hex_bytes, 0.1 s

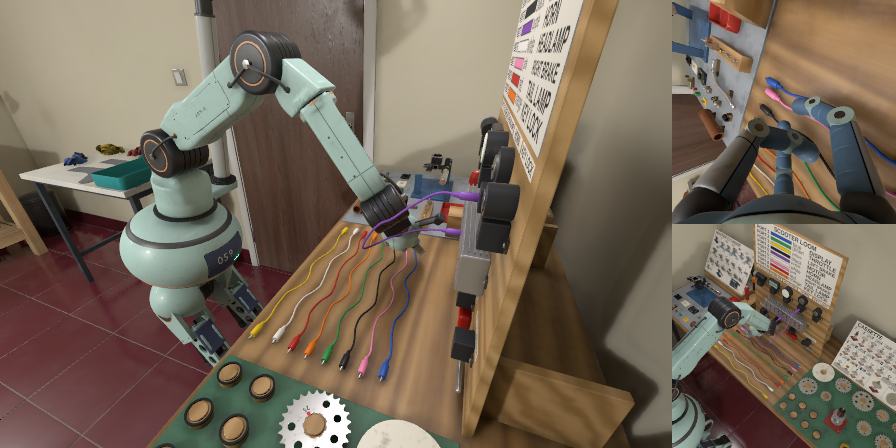R 180 431 680, 38 69 61, -38 72 -58, 28, tips 0 28 103, 17 9 146, -17 9 146. Base. Camera 1305, -2 48 88, 100 4 0

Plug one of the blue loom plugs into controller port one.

8248028338017D67D8CCA800800800800800800800800800800800800
